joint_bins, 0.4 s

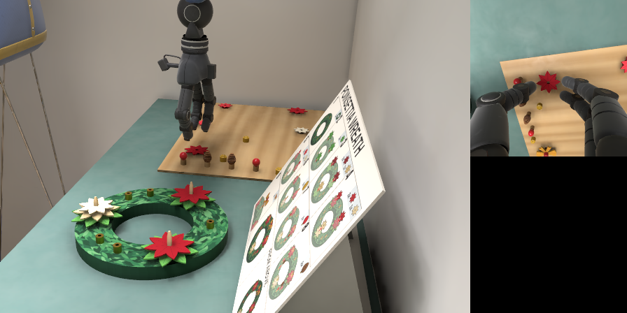R joints 99 28 -114 120 -69 -3 103, 609 -75 71, -1 0 -100, 23 97 0, 45, tips 0 -35 176, 15 34 178, -15 33 178. Torso joints 757. Base. Camera 798 -1171 476, -8 92 -40, 99 10 3

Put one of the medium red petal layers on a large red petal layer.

125 127 127 126 129 125 127 76 128 128 128 128 128 128 128 128 128 128 128 128 128
